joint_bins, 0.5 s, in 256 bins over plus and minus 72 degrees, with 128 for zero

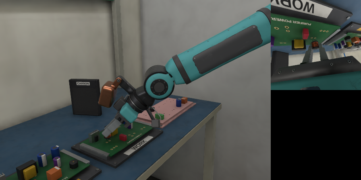R joints -16 1 116 -5 17 6, 763 202 63, 70 18 -70, -25 97 0, 21. Camera 420 795 391, 36 -89 -28, -93 -37 -4

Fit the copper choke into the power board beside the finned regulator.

128 129 130 128 125 128 35
